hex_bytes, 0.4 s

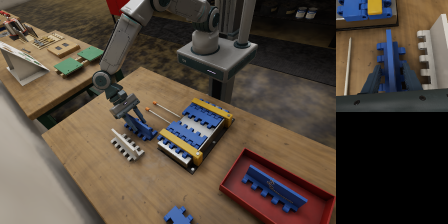R -199 548 452, 43 82 -38, -66 0 -75, 39. Base. Camera 591, -10 73 68, 99 14 0

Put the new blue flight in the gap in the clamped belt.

7F77FD7FF800800800FF4800800800
